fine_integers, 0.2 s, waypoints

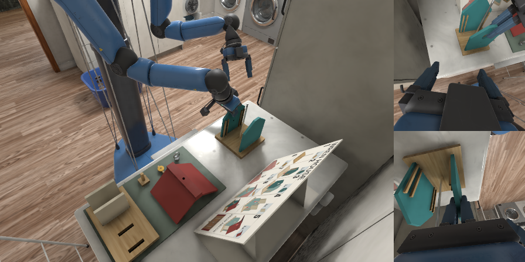R 530 125 981, 4 50 -87, -100 6 -1, 13. L 431 281 1021, 57 -30 -76, -47 -88 0, 94. Base. Camera 903 -462 1605, -47 49 -74, 71 71 2
53044,12541,98091,-18587,19758,4909,1297,43135,28069,102069,27209,-6736,9965,9400,0,0,0

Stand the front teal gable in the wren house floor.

53056,12535,97958,-18586,19759,4892,3197,43157,28077,102052,27210,-6737,9963,9400,11,9,3
